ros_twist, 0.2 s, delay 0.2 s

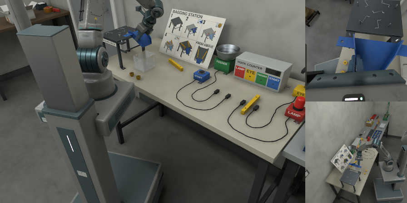R 484 -27 207, 14 61 -78, 97 -23 0, 2. Base. Camera -704 -568 684, 76 31 -58, 33 -94 -7

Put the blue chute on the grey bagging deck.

twist: {linear: {x: 0.062, y: 0.109, z: -0.057}, angular: {x: 0.05, y: -0.02, z: 0.00}}
gripper: {position: 0.000}
cmd_vel: {linear: {x: 0.000, y: 0.000}, angular: {z: 0.00}}
